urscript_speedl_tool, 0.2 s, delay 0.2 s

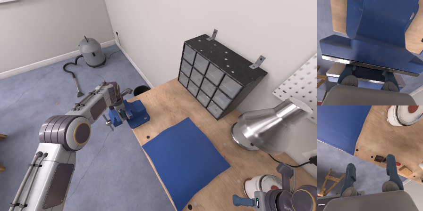R 250 427 -26, 0 100 0, 96 0 -26, 72. L -205 600 374, 0 100 0, 53 0 -85, 56. Base. Camera 691, 0 83 56, 100 0 0

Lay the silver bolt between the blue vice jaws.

speedl(in_tool([0.000, 0.000, 0.000, 0.00, 0.00, 0.00]), a=5) # right
rq_move(0) # right
speedl(in_tool([0.000, 0.001, 0.002, 0.00, 0.00, 0.00]), a=5) # left
rq_move(4) # left
set_base([0.000, 0.000, 0.00])
